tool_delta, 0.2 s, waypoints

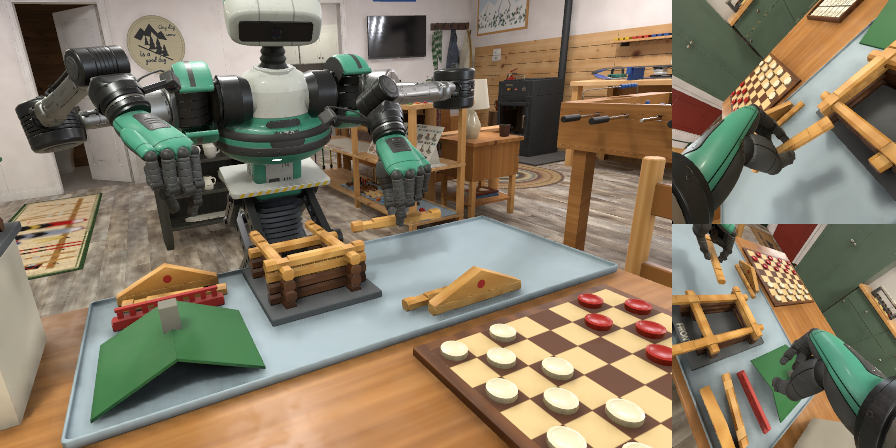R -230 160 601, 0 100 0, 85 0 -53, 12, tips 15 28 125, 15 66 126, 6 43 74, -10 40 66, -22 39 59. L 90 233 715, 1 100 -2, -29 2 96, 6, tips 15 -32 124, 15 -60 126, 7 -45 63, -10 -41 56, -22 -42 51. Base. Camera 340, -2 32 95, 100 6 0

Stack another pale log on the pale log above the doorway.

R500500500500500500501t500500500i500500500m500501500r500500500l500501500 L560520496500500495494t501490497i502510497m500500500r499499500l500500500 B500500500
